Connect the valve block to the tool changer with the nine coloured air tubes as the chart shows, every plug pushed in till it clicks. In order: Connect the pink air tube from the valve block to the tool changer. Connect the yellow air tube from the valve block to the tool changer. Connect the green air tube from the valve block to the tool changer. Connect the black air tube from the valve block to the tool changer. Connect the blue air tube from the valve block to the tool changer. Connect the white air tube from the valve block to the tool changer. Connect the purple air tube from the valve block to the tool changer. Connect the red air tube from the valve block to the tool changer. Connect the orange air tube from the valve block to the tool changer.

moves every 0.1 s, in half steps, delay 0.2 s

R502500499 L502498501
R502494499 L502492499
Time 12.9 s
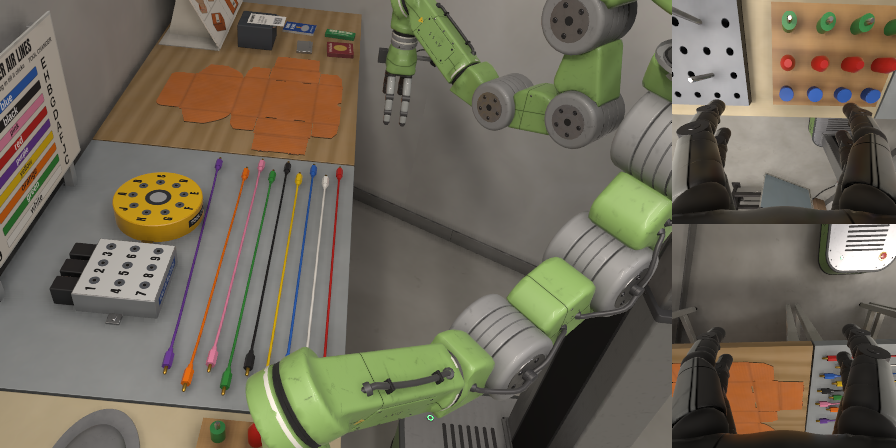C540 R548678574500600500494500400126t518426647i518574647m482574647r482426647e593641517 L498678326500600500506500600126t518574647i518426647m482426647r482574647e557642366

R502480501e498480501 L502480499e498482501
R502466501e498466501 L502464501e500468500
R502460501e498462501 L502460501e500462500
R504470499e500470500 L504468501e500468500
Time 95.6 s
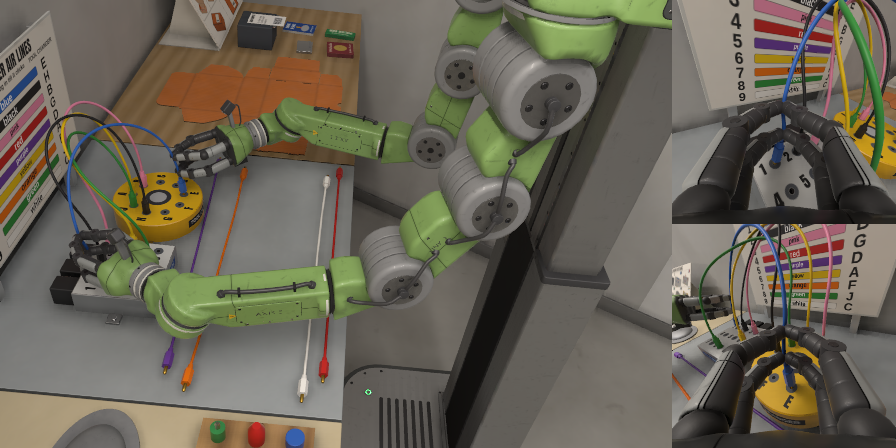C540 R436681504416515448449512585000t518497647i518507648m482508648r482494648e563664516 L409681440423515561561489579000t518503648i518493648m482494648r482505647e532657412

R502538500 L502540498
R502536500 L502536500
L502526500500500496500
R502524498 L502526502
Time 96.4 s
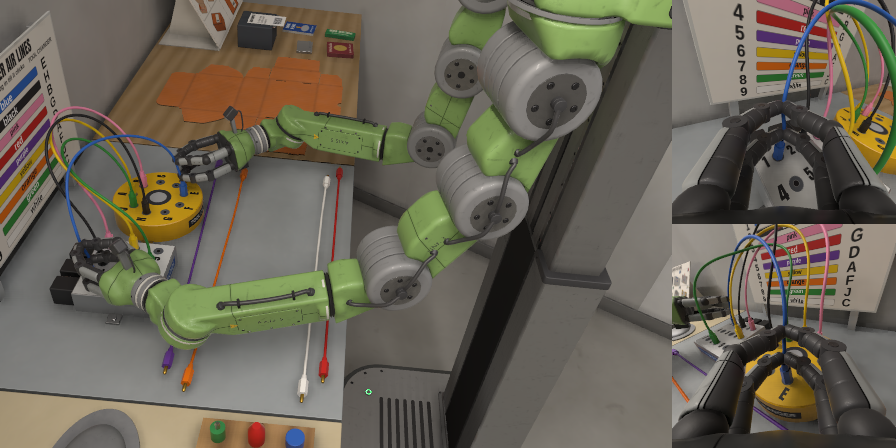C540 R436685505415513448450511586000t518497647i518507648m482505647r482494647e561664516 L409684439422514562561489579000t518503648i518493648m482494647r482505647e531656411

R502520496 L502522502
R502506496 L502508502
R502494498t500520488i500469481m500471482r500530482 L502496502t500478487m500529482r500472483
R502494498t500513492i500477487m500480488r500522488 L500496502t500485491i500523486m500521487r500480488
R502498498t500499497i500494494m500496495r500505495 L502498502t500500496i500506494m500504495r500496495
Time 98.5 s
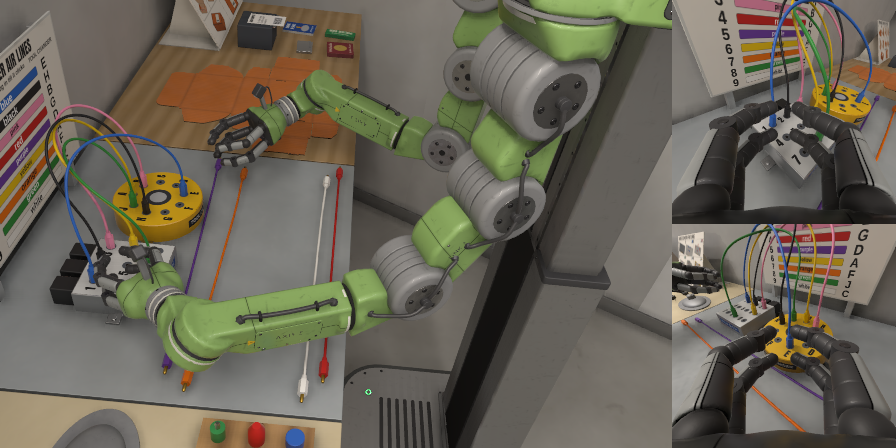C540 R456679515425533443440502580014t518485646i518515647m482515646r482485646e570664514 L427679426441528576578496562015t518515646i518485647m482485647r482515647e536656406

R549504507525482486500 L545500487478534497500
R546506505525482486500 L545502489478532499500
R544510503525482486500 L543504489478532499500
R544512503525480486500 L546506491478532499500
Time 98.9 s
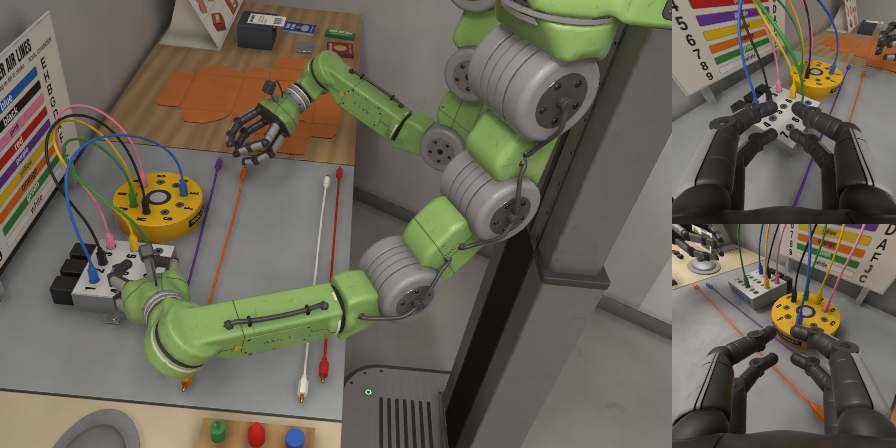C540 R466680517436550442430494571014t518485646i518515647m482515646r482485647e570664513 L436680424460541582590503543015t518515646i518485647m482485647r482515647e532653403

R544510501525480486500 L548506493476532500500
R544510501525482486500 L550506493474532502500
R546510501527482486500 L554506493474530502500
R546510501525482486500 L558508492474528502500e508504507
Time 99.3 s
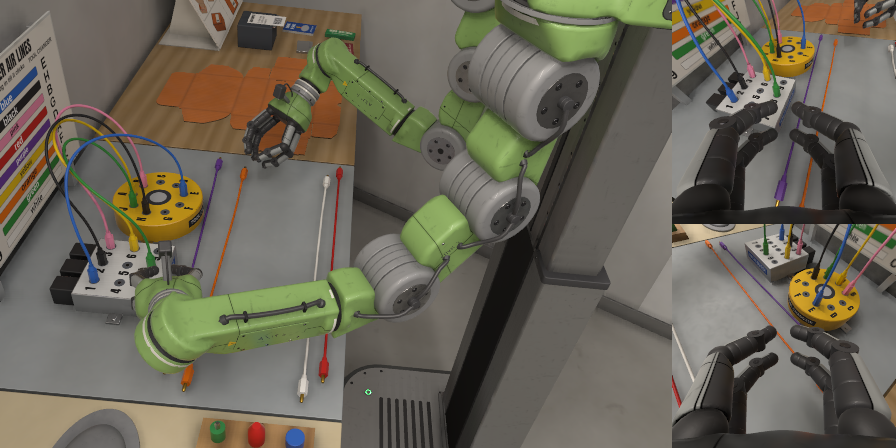C540 R475683517449566445421489560014t518485646i518515647m482515646r482485647e571663513 L446682422478555581597509521015t518515646i518485647m482485647r482515647e531651402

R544510501525482486500e504490500 L560508494472528502500e504508504
R544510499525482486500e502492500 L562510492470526504500e525502516
R544510499525482486500 L566510492468522504500
R546512501525482486500 L572512493466518504500
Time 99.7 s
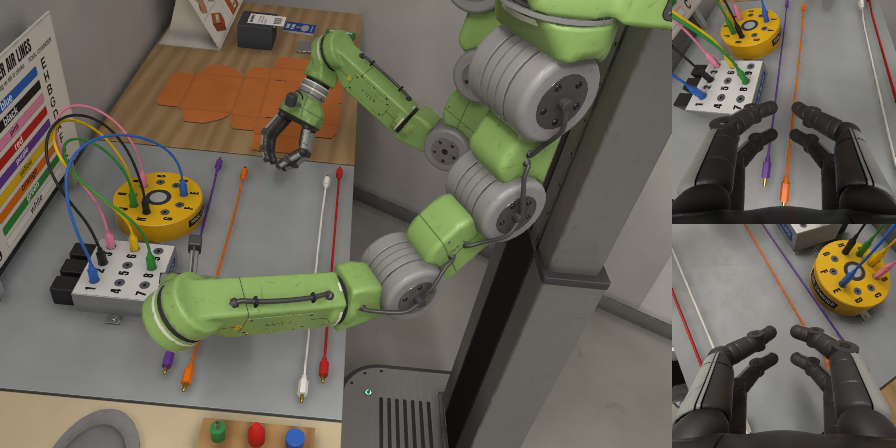C540 R485686518462580454413486547014t518485646i518515647m482515646r482485647e573662512 L459684420491570571599513500015t518515646i518485647m482485647r482515647e536652405

R546510501525482486500e504500500 L576512493464516504500e560496530
R546510499525482486500e502506502 L580514493464512502500e570492532
R544514499525482486500 L582514491464506500500e578494533
R544514499525482486500e508500499 L582512491462502500500e582496531
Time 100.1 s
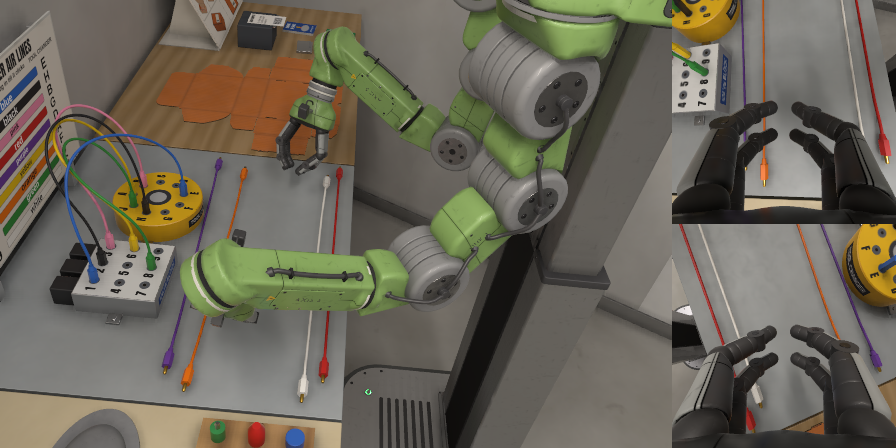C540 R495688518476591466406488533014t518485646i518515647m482515646r482485647e575663512 L474687417496585553598514485015t518515646i518485647m482485647r482515647e549652411

R544516499525484486500 L580514491462496498500e586494529
R542520499523484486500 L580518493464492496500
R536526498523482486500 L576522493466490494500
R528530498523482486500 L568528492466490494500e567516506
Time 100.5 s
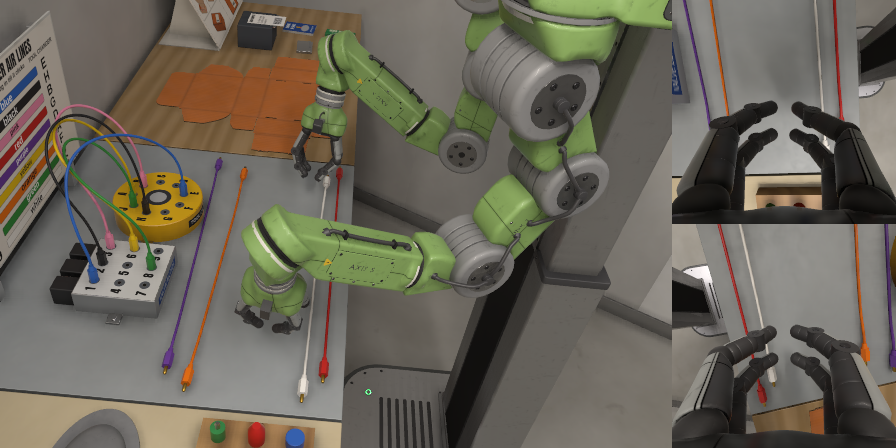C540 R504692518488598481402492519014t518485646i518515647m482515646r482485647e580663512 L491691414495596528598510483015t518515646i518485647m482485647r482515647e567652417

R516532499521486489500 L544536495472490494500
R506528498517490491500 L518538499478490493500
R500518498510494495500 L504528500488494495500
R500510498504496498500 L500516500494498496500
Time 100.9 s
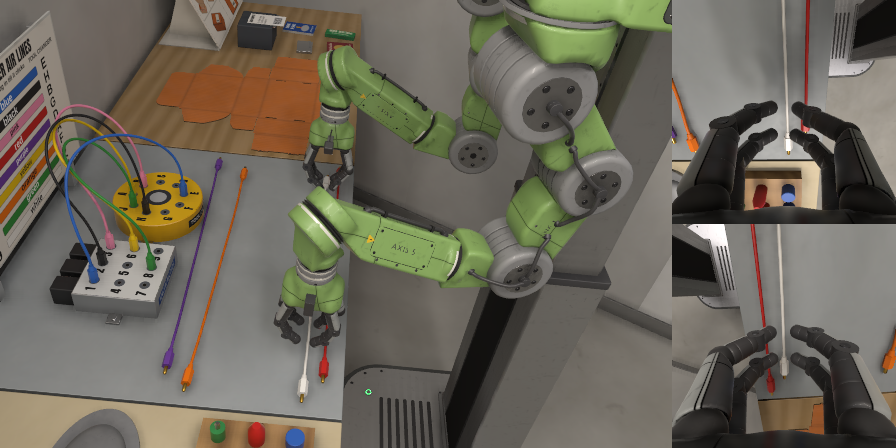C540 R510698519498600497400499507014t518485646i518515647m482515646r482485647e581664513 L503697412498600505599503489015t518515646i518485647m482485647r482515647e578655417

hold
R502500500 L502500502
R502498500500500500500
hold
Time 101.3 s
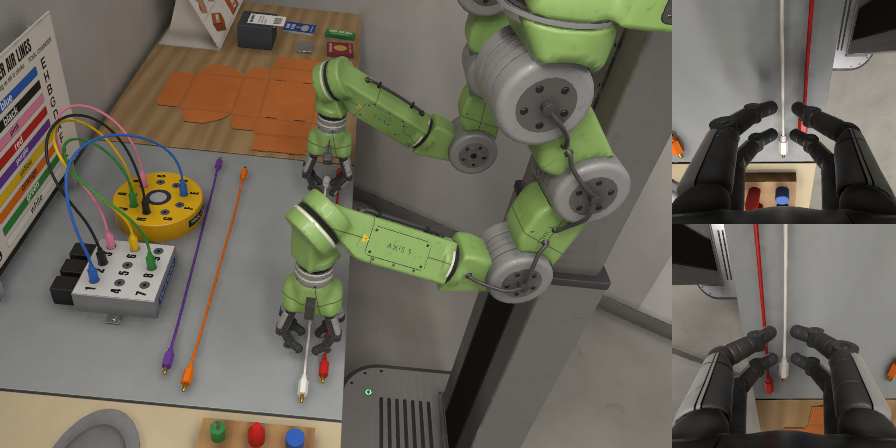C540 R509700518500600500400500504014t518485646i518515647m482515646r482485647e581664514 L503700412500600500600500491015t518515646i518485647m482485647r482515647e577655417

hold
R501522512500504500500 L499520490500496500500
R501542522500508500500 L497540482500494500500
R501544516 L497542486500494500500
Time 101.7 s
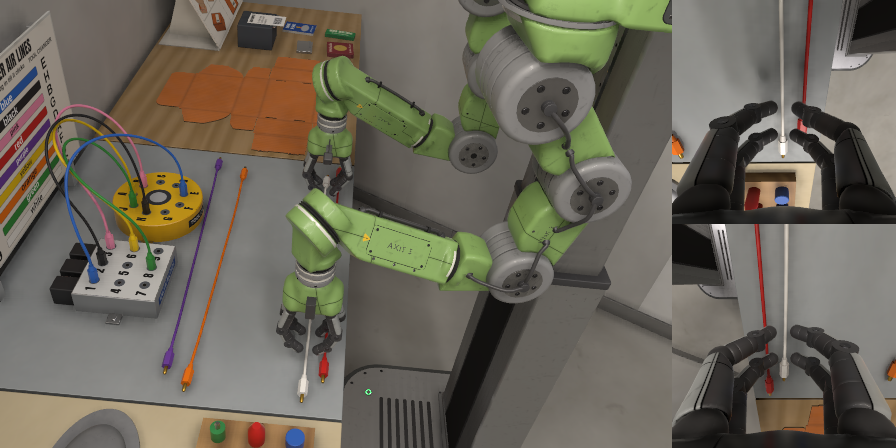C540 R510700518500600500400500504014t518485646i518515647m482515646r482485647e582664513 L503700412500600500600500491015t518515646i518485647m482485647r482515647e577655417

R500532506t500502500i500497500m500498500r500504500 L500532494t500498500i500503500m500503500r500497500
R502520502t500505500i500495500m500496500r500506500 L502520500t500496500i500506500m500505500r500495500
R502510500m500496500 L502510500t500496500m500505500r500495500
Rt500505500i500495500m500496500r500505500 L504508500t500496500i500505500m500505500r500495500
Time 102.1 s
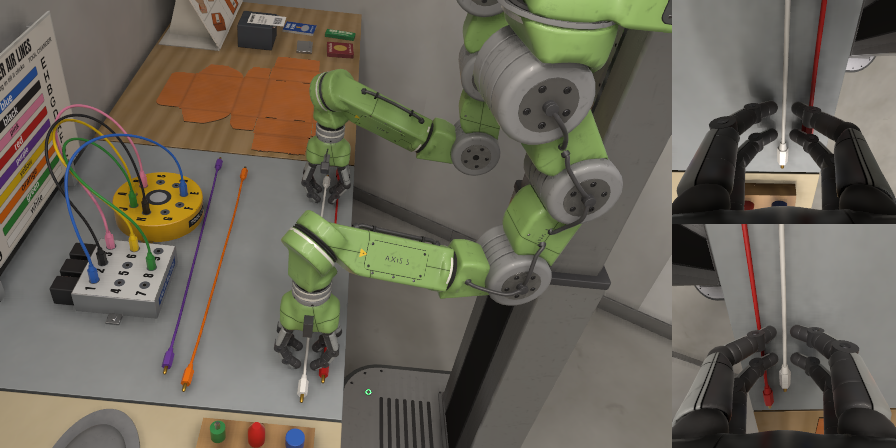C540 R509708521501600500400501508012t518486646i518514646m482514646r482486647e583664513 L502708410500600501600500494012t518514646i518486647m482486647r482513646e577657417

Rt500505500i500495500m500495500r500505500 Lt500496500i500505500m500505500r500495500
Rr500505500 Lt500496500i500505500m500505500r500495500
Rt500505500i500495500m500495500r500505500 Lt500496500i500505500m500505500r500495500
Rt500505500i500495500m500495500r500506500 Lt500495501i500506500m500506500r500494500
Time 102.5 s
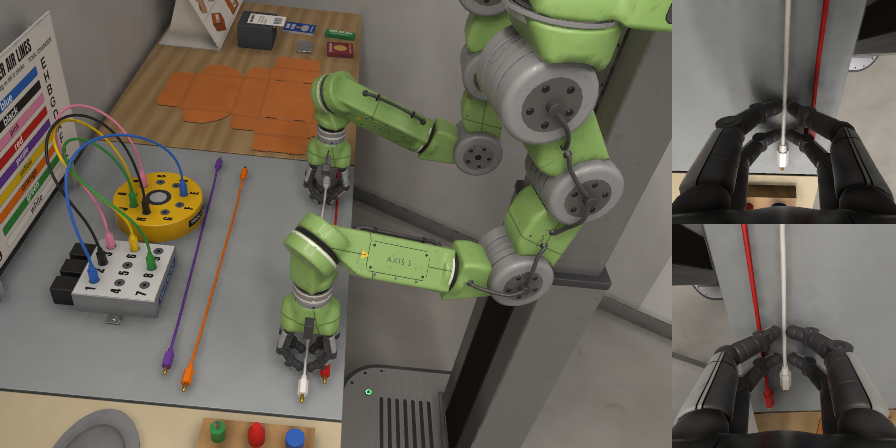C540 R510708521500600500400500508001t518492647i518509647m482510647r482491647e583664513 L502708410499600500600501494001t518509646i518492647m482490647r482509647e578657417

Rt500506500i500494500m500494500 Lt500495500i500507499m500507499r500493499
Rt500507499i500493499m500493499r500507499 Lt500493499i500507499m500508499r500492499
Ri500492499m500492499r500508499 L502510502t500496498i500505498m500505498r500495498
R500504498t500511495i500486494m500486494r500514494 L502504502t500489495i500516493m500516493r500485493
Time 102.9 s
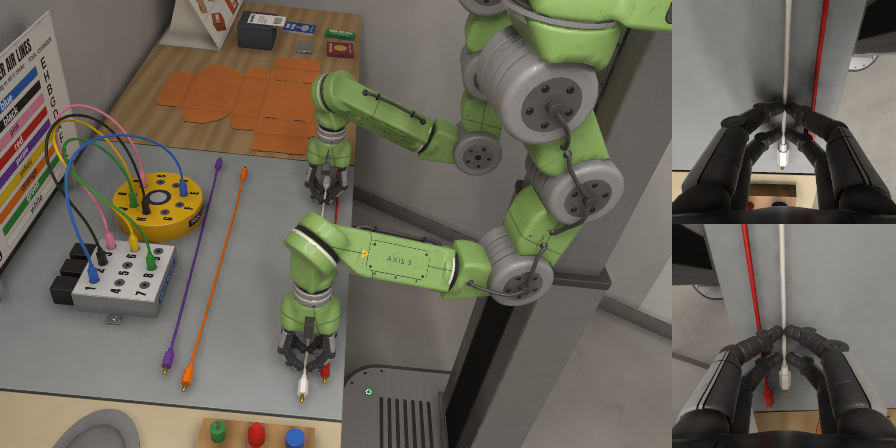C540 R510708521500600500400500507000t518493648i518508648m482509648r482491648e583664513 L502708410499600500600501494000t518507648i518493648m482491648r482509648e578657417

R500494500t500518491i500476487m500476487r500525487 L502494502t500481490i500526485m500526486r500474486
R500478500t500524486i500467480m500467480r500533480 L502476500t500477487i500532480m500533480r500468480
R502464498 L500462500
R504472498 L502472500
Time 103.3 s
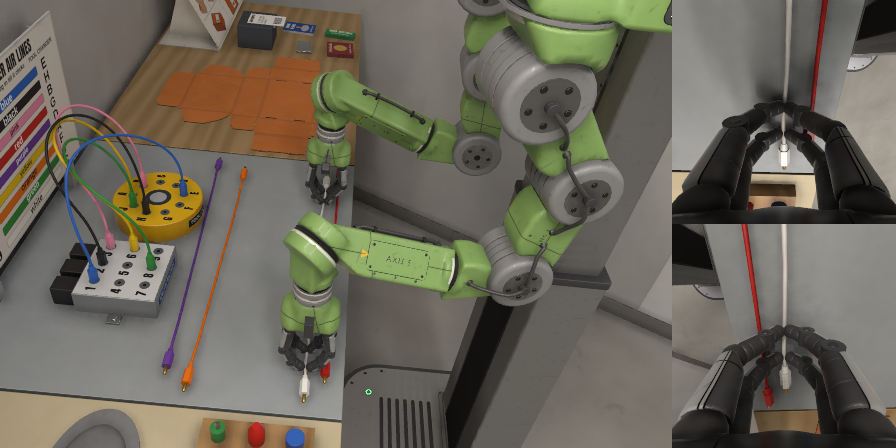C540 R509707521500600500400500508000t518494648i518507648m482508648r482492649e583665513 L502707410500600500600500494000t518505647i518494648m482492648r482508648e578657417

R502488500 Lr500469481
L502498500m500531481
hold
hold
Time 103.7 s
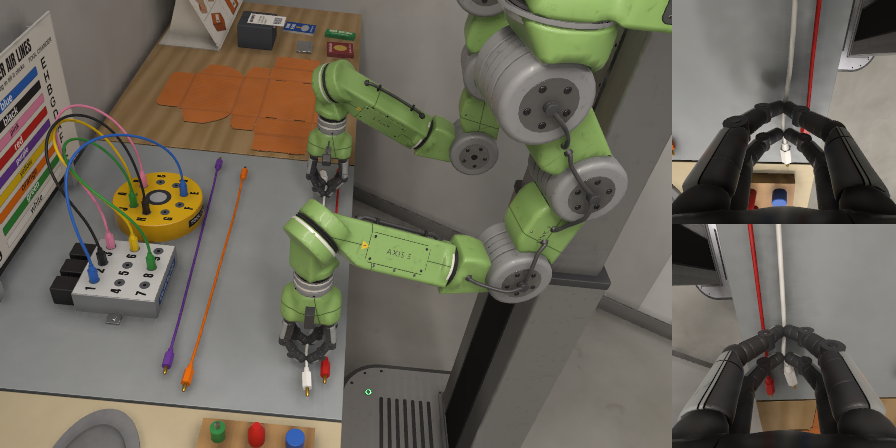C540 R510703521500600500400500507000t518494648i518506648m482508648r482492648e582664513 L502702410500600500600500494000t518505647i518494648m482492648r482507648e577656417

hold
hold
hold
hold
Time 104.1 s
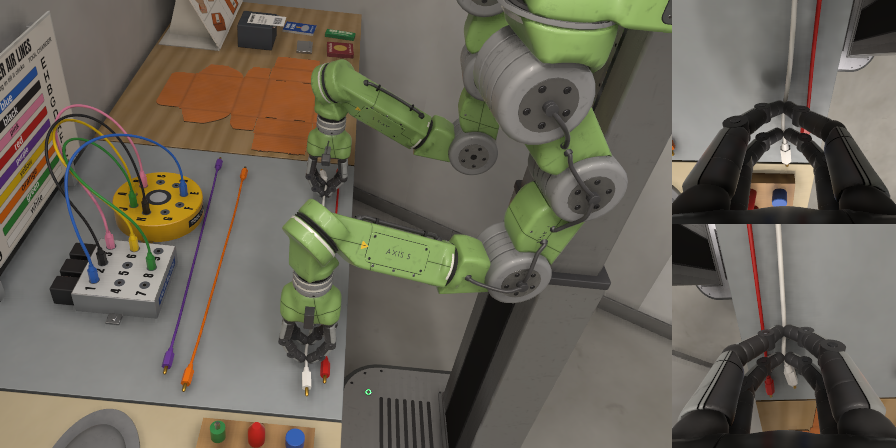C540 R510703521500600500400500508000t518494648i518506648m482508648r482492648e582664513 L502702410500600500600500494000t518505647i518494648m482492648r482507648e577656417

hold
R498484502494508504500 L496482500506496506500
R494466502487516509500 L492462501515490511500
R490454503481522511500 L486448501521486515500
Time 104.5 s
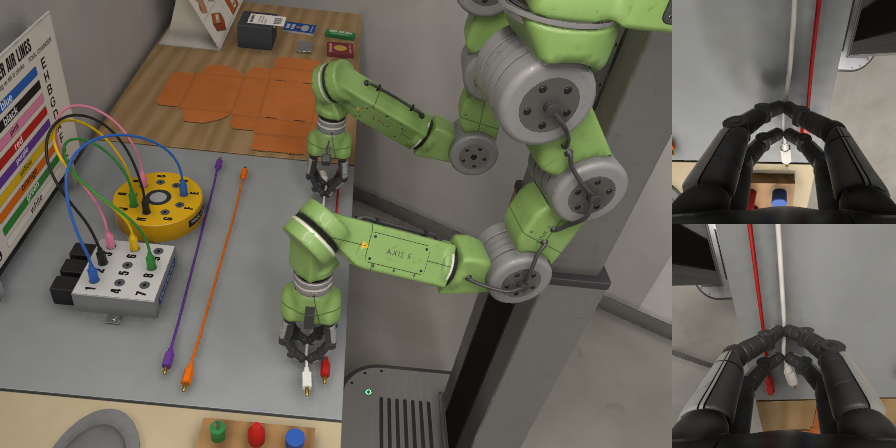C540 R509701521499600498400499510000t518494648i518506648m482508648r482492648e582664513 L502701410499600502600501495000t518505647i518494648m482492648r482507648e577655418

R486450503479524513500 L482444505525484516500e493494510
R476454504477526514500 L473448516527482516500
R466458502477526514500 L463458524527482516500
R456468503477526516500 L456470533527482516500
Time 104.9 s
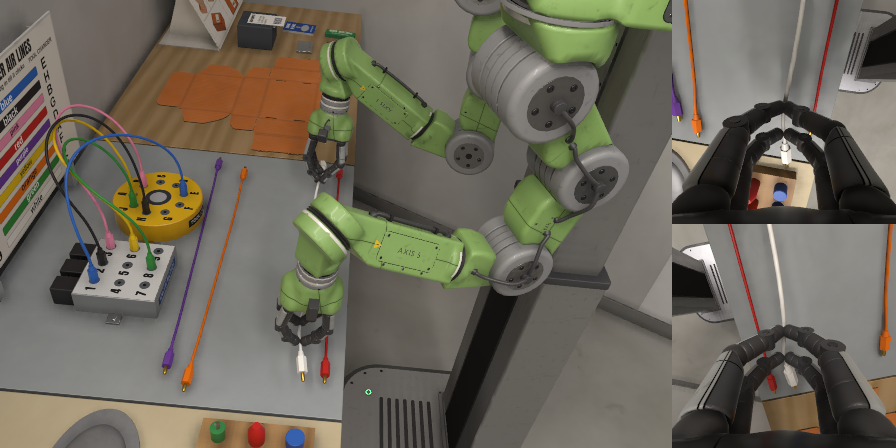C540 R505691522488598484404493527000t518494648i518506648m482508648r482493648e579663511 L497690412486597519599513508000t518504647i518494648m482492648r482507648e576653420

R450474503477526516500 L452476535527482518500
R446480503477526518500 L454482539527482518500
R446484503477524518500 L455486541527482518500
R444484504477524519500 L455486541527482518500
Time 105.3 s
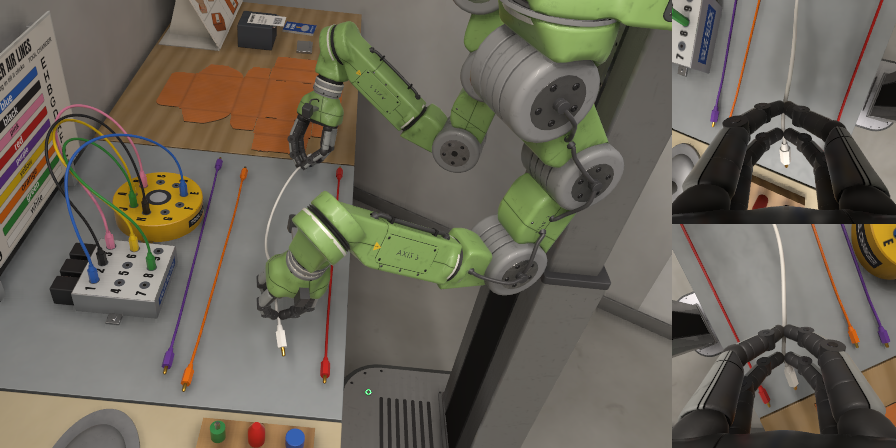C540 R495686522474592471412490547000t518496647i518506648m482507648r482493648e574663512 L487684420471589534595521525000t518504647i518494648m482492648r482507648e574654420

R442486502477524520500 L455486541527482518500
R440488502477524520500 L455488541527482518500
R440488502477522521500 L454488539527482518500
R438488502477520523500 L455488541527482518500
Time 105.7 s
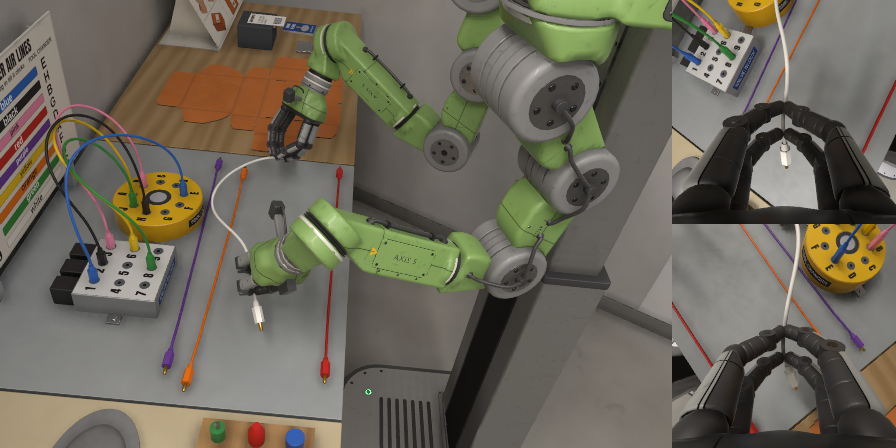C540 R481683522457582462423489563000t518496647i518506648m482507648r482493648e570664513 L476681429455577546587526542000t518504647i518494648m482492648r482507648e575656419

R436488502475520524500 L457488541527482518500
R434486502473518524500 L457488541527482518500
R434488500473516522500 L455488541527482518500
R430488500473516524500 L455490543527482518500
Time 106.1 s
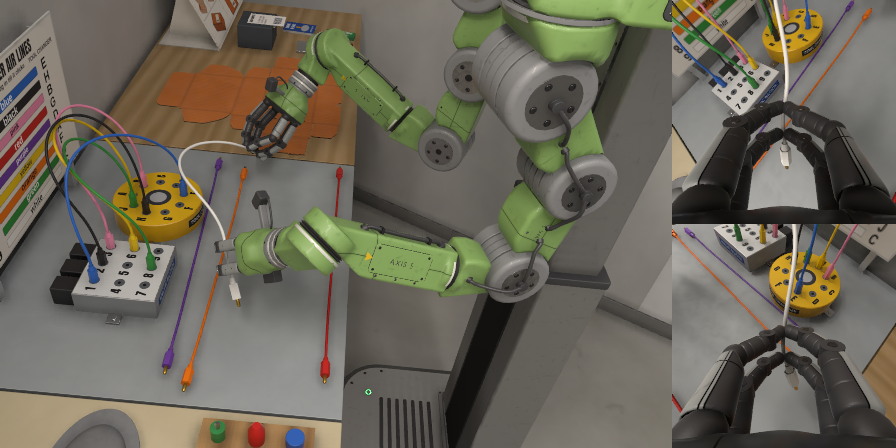C540 R467680522439566456435490575000t518496647i518506648m482507648r482493648e568665515 L466678438440561553577526558000t518504647i518494648m482492648r482507648e577657419

R430488500473514524500 L455490541525482518500
R428488499471512524500 L453492541525482520500
R428488495469512522500 L453494541527482520500
R427492489469510522500 L452498539527480518500
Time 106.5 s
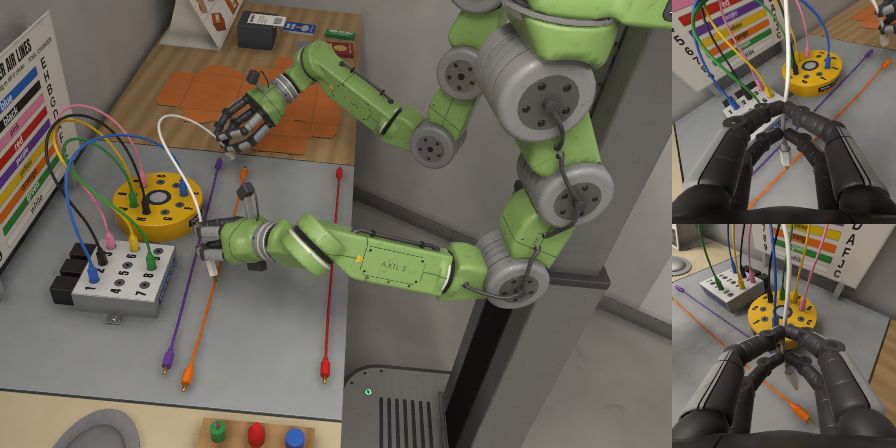C540 R451677522426546451444497583000t518496647i518506648m482507648r482493648e563665517 L455675447427542554566523572000t518504647i518494648m482492648r482507648e577659416

R427498483469508522500 L450500539527480518500
R428504473471508520500 L446504538525484516500
R430508466475506516500 L442508538521486515500
R435508462485504511500 L444510536513490509500
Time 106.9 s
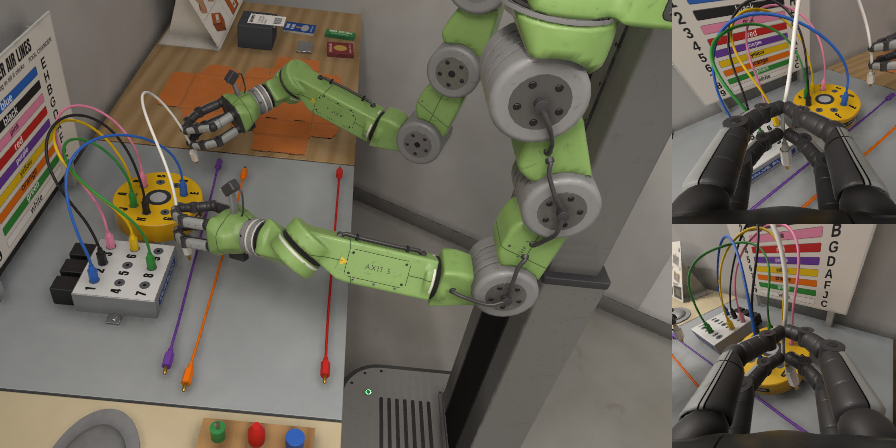C540 R434675519418523448449508585000t518496647i518506648m482507648r482493648e556664520 L443675455416522550553515583000t518504647i518494648m482492648r482507648e572661415

R448508463 L450510529
R468506474 L469506520
R487502485 L487500509
hold
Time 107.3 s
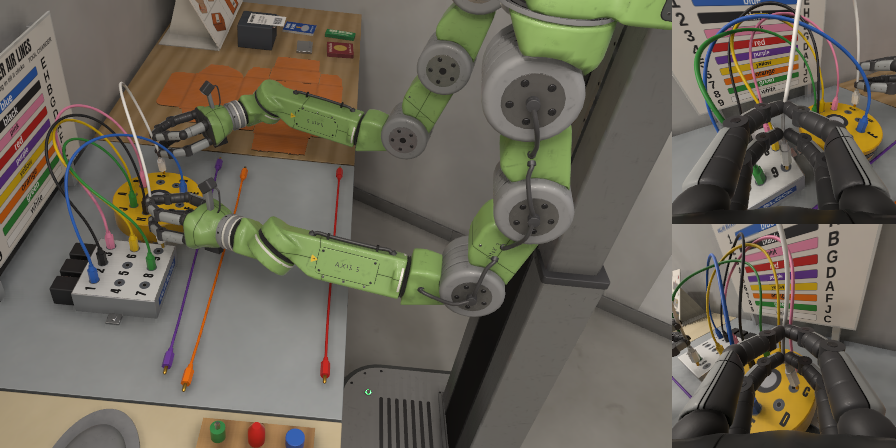C540 R422677513416515448450512586000t518496647i518506648m482507648r482493648e549663521 L432677461413516547549512586000t518504647i518494648m482493648r482507648e562662416

R502498496 L502498500
hold
hold
hold
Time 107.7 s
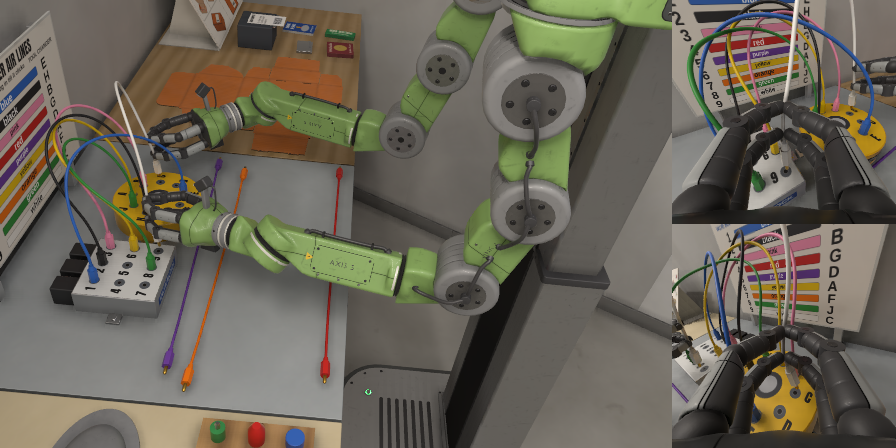C540 R422677512416515448450512586000t518496647i518506648m482507648r482493648e548663521 L432677462413516547549512586000t518504647i518494648m482493648r482507648e561662416

hold
hold
R504498500 L504496500
hold
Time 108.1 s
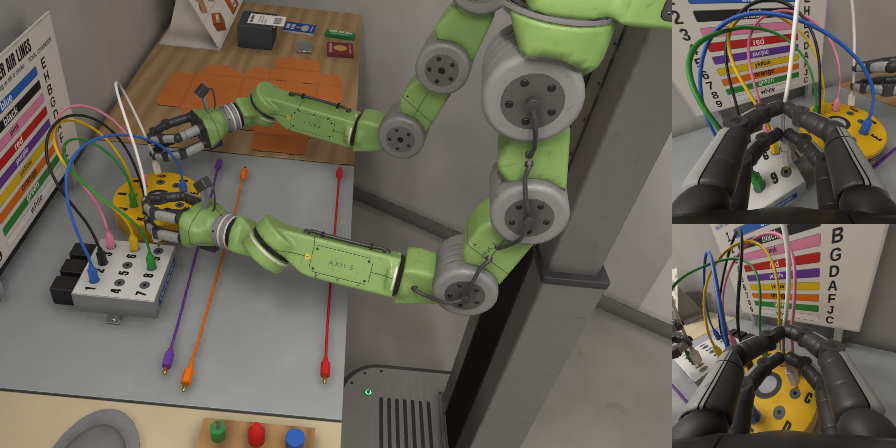C540 R422677512416515448450512586000t518496647i518506648m482507648r482493648e548663521 L431677462413516547549512586000t518504647i518494648m482493648r482507648e561662416

hold
hold
hold
hold
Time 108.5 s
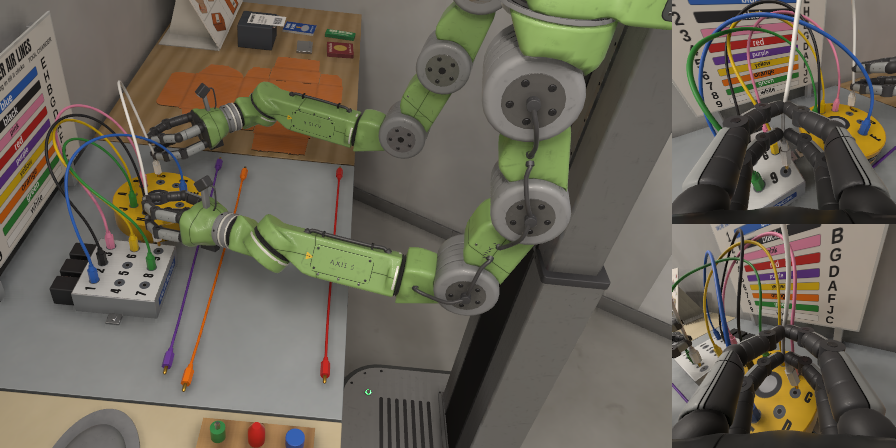C540 R422677512416515448450512586000t518496647i518506648m482507648r482493648e548663521 L431677462413516547549512586000t518504647i518494648m482493648r482507648e561662416

hold
hold
hold
hold
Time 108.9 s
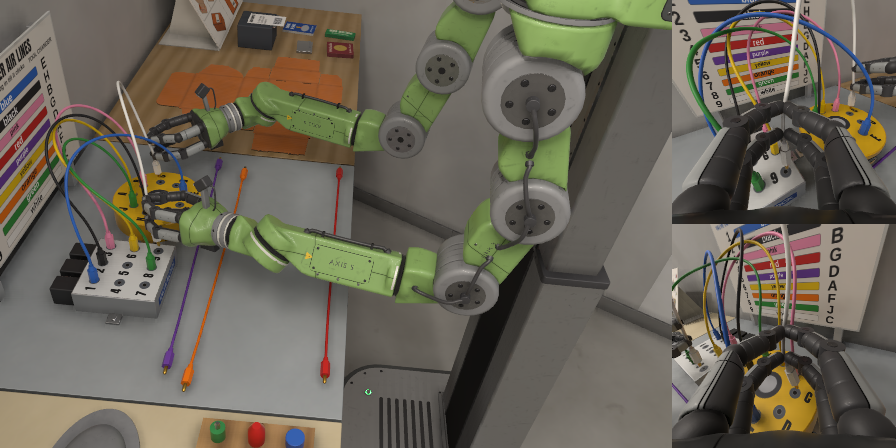C540 R422677512416515448450512586000t518496647i518506648m482507648r482493648e548663521 L431677462413516547549512586000t518504647i518494648m482493648r482507648e561662416

hold
hold
hold
hold
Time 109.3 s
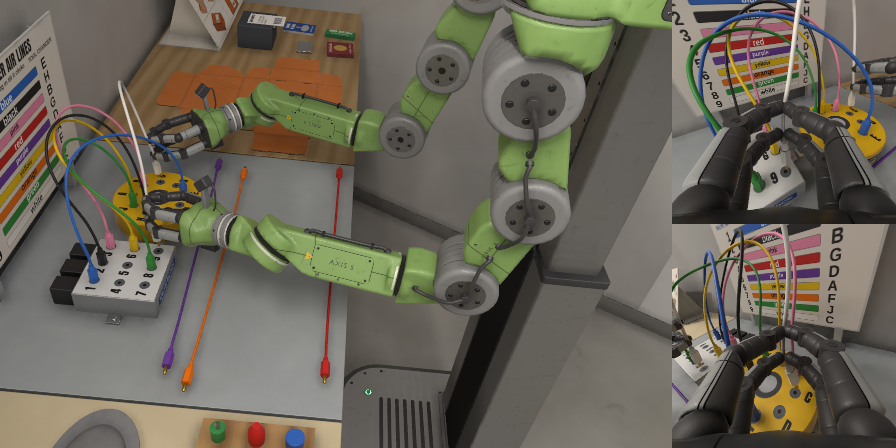C540 R422677512416515448450512586000t518496647i518506648m482507648r482493648e548663521 L431677462413516547549512586000t518504647i518494648m482493648r482507648e561662416

hold
hold
hold
hold
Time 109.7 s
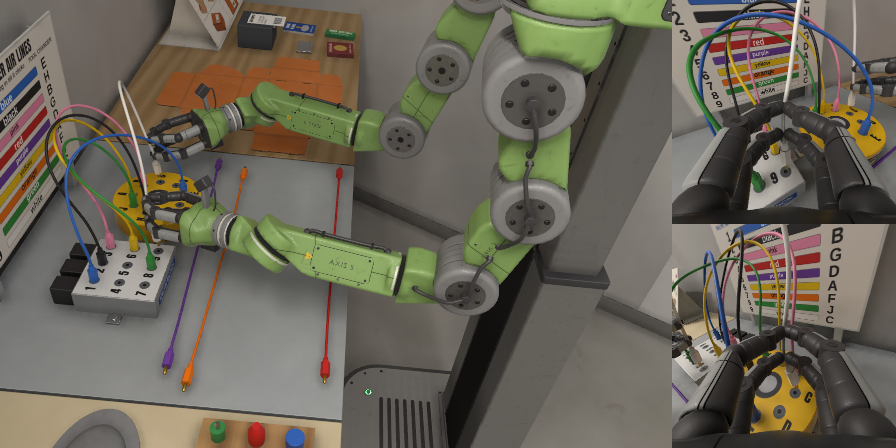C540 R422677512416515448450512586000t518496647i518506648m482507648r482493648e548663521 L431677462413516547549512586000t518504647i518494648m482493648r482507648e561662416

hold
hold
R508502497 L502504496
R512508495 L502510494
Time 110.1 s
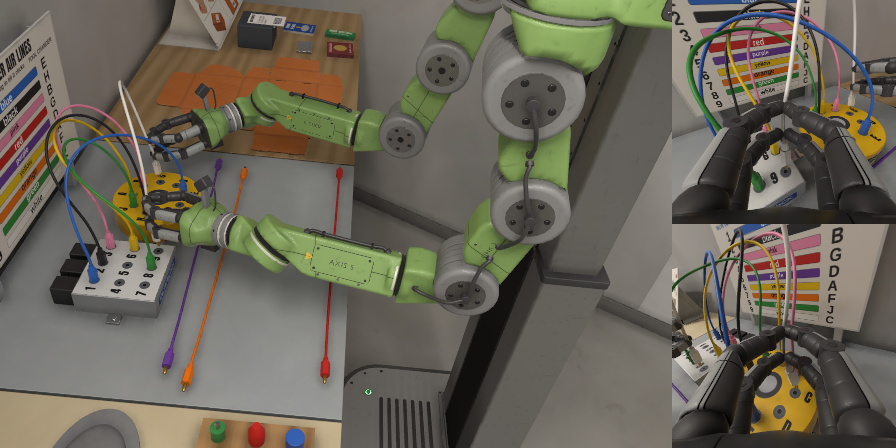C540 R422677512416515448450512586000t518496647i518506648m482507648r482493648e548663521 L431677462413516547549512586000t518504647i518494648m482493648r482507648e561662416

R510510495 L500510496
R504508498 L500510498
R500508498 L500510500
R498510498 L500512500
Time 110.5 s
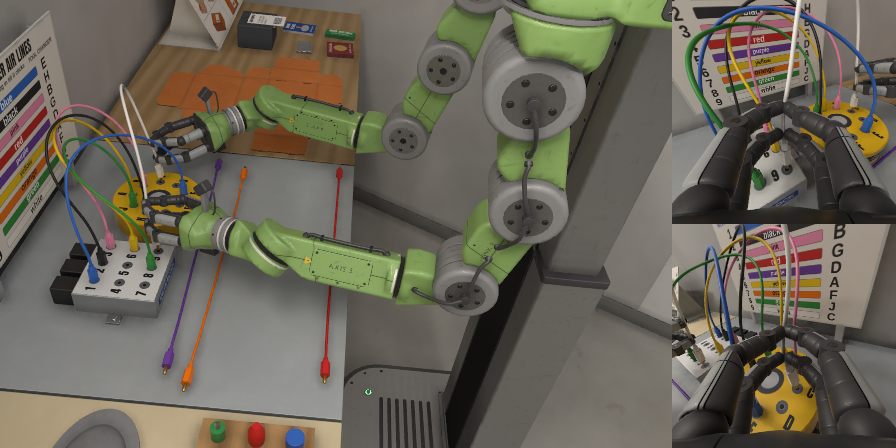C540 R423679511416515448450512586000t518496647i518506648m482507648r482493648e549663520 L431679461413516547549512586000t518504647i518494648m482493648r482507648e561663416

R500510504 L504510498
R501510512 L510510493
R501514512 L511516491
R500520506 L510524493
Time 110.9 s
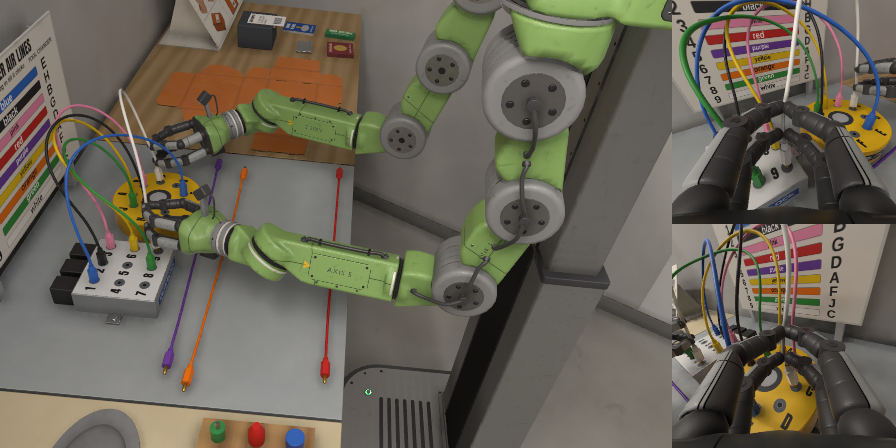C540 R423681513416515448450512586000t518496647i518506648m482507648r482493648e548663521 L431681461413515547549512586000t518504647i518494648m482493648r482507648e561663416

R502530502 L506534498
R502538500 L502540500
R502534500 L502534500
hold
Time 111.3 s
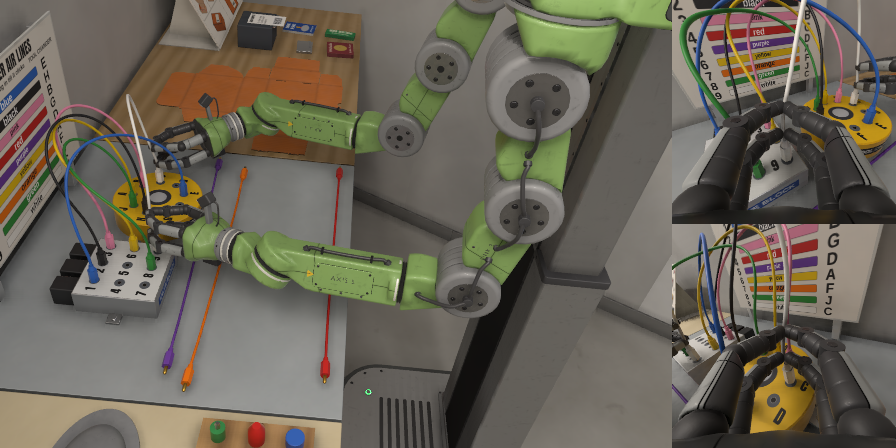C540 R423684514416514448450511586000t518496647i518506648m482507648r482493648e547662522 L432684460413514547549512586000t518504647i518494648m482492648r482507648e561664416

L502524500
hold
hold
R500506498 L502508500
R500494498t500521488i500469481m500469481r500531481 L502494500
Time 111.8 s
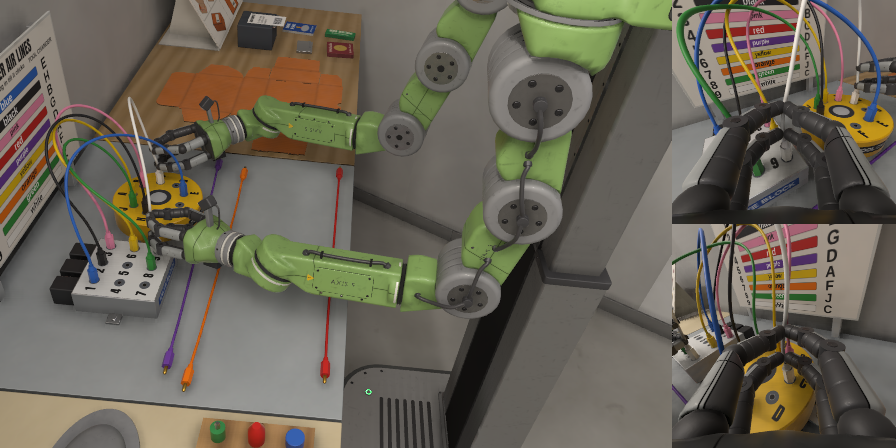C540 R423685514415513448450511586000t518496647i518506648m482507648r482493648e547662522 L432684460413514547548513587000t518504647i518494648m482493648r482507648e561664416

R500494498t500514492i500478487m500477487r500523487 L500496500t500486492i500522487m500522487r500478487
Rt500500497i500495495m500494495r500506495 Lt500500497i500505495m500506495r500494495
Rt500490499i500507498m500506498r500494498 L502500500t500509499i500492498m500494498r500506498
Rt500489500i500509499m500507499r500492499 Lt500511500i500490499m500492499r500508499
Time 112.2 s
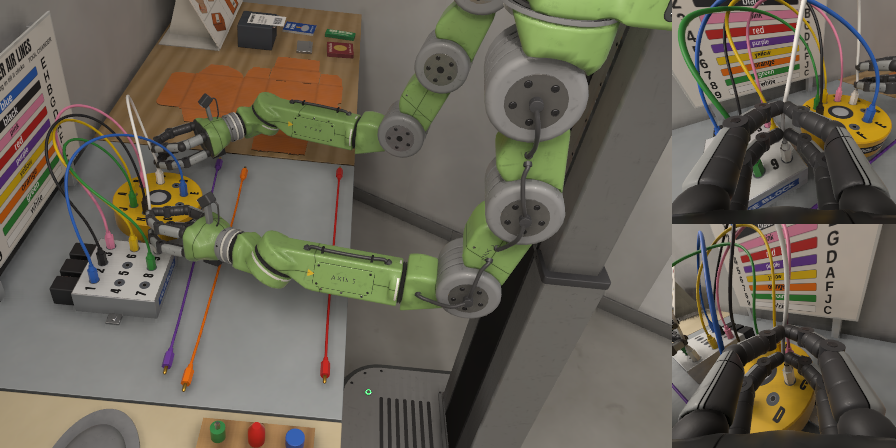C540 R422684514416515448450512586000t518496647i518506648m482508648r482493648e548663522 L432683460413516547549512586000t518505647i518494648m482492648r482508648e562664416

Rt500489501i500511500m500507499r500491500 Lt500510501i500488500m500492500r500508500
Rt500496501i500506501r500494501 Lt500504501i500491501r500505501
Ri500502500m500502500r500498500 Li500497500r500501500
R506496502r500501500 L508498495t500499500i500501501m500497501
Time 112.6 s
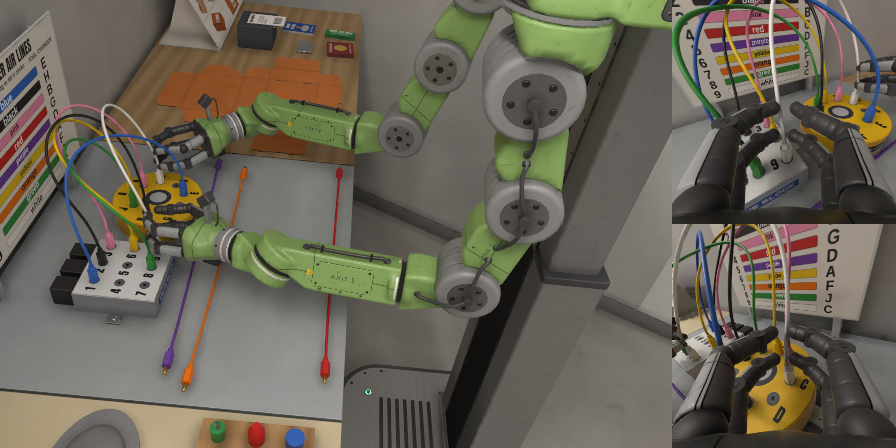C540 R423684514416515448450512586014t518484647i518515646m482515646r482485647e548663521 L432683460413516547549512586015t518516647i518485646m482486646r482515646e562664416

R529490514i500499500m500499501r500501500 L529490484r500499500
R552484529m500499500 L552484471498502500500i500502500
R558480532508494497500 L560480466494508498500m500499501
R550480529516488493500 L552480471490514495500m500501500
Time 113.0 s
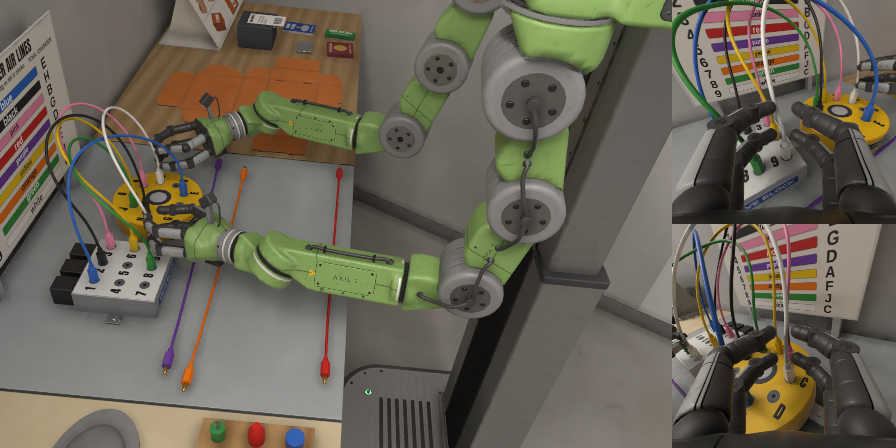C540 R426683516416516448450512586015t518484647i518515646m482516647r482485647e552663521 L436683458413516547549512586015t518515647i518484647m482483647r482515646e568663415

R535486522523484488500 L537486478483520491500m500502500
R523494517527480486500 L521492481479524487500
R517496513529478486500 L513496479477526485500e474506508
R517496513529478484500 L512498475475526486500
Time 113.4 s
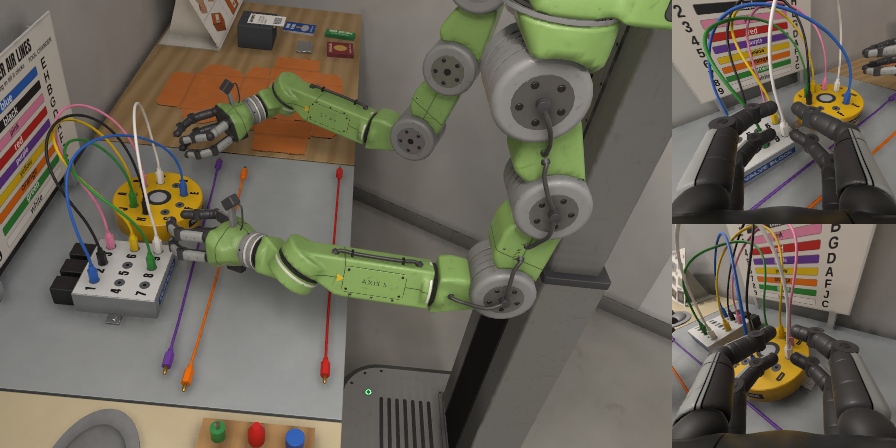C540 R436680521422527444443504582014t518485647i518515647m482515647r482485647e553663522 L446679453420525555559517579014t518515647i518485646m482484647r482515647e573662416

R519498513529478484500 L510498473475526488500
R521500513531478486500 L510500473473526488500
R519504511531478486500 L508504473473526488500
R517508509529478484500 L504504472473526488500
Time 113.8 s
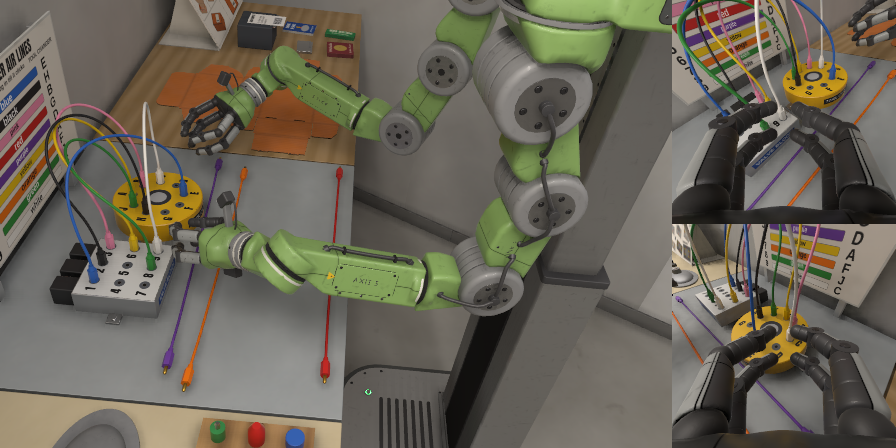C540 R440680524434547441431494572014t518485647i518515647m482515647r482485647e548662526 L449680448434542562574523563014t518515647i518485646m482485647r482515647e566662416

R514510507529478484500 L500506470471524488500
R512514505529480486500 L496508470471522486500
R510514503529480486500 L496508472471522486500
R510516503531478484500 L496510472469522488500
